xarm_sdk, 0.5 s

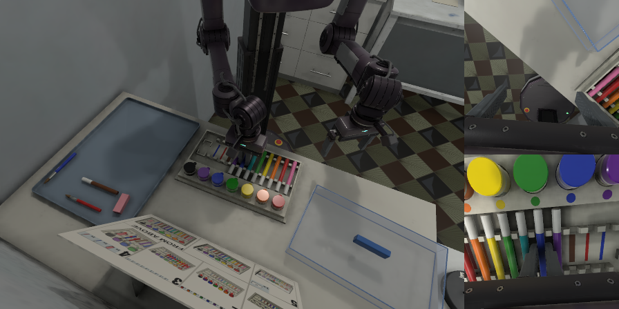R 367 -181 26, 0 0 -100, -58 -81 0, 11. L 434 95 98, 0 0 -100, 0 -100 0, 110. Base. Camera 780 -326 670, -56 14 -82, 22 98 2
right.set_servo_cartesian([367.4, -180.9, 25.7, -179.9, 0.2, -35.6])
right.set_gripper_position(84)
left.set_servo_cartesian([433.5, 95.3, 98.4, -179.9, 0.1, 0.0])
left.set_gripper_position(850)
base.move(0.0, 0.0, 0.0)

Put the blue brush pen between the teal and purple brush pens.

right.set_servo_cartesian([367.7, -182.0, 45.8, -179.8, 0.1, -35.6])
right.set_gripper_position(200)
left.set_servo_cartesian([433.4, 95.2, 98.4, -180.0, 0.1, 0.0])
base.move(0.0, 0.2, 0.0)
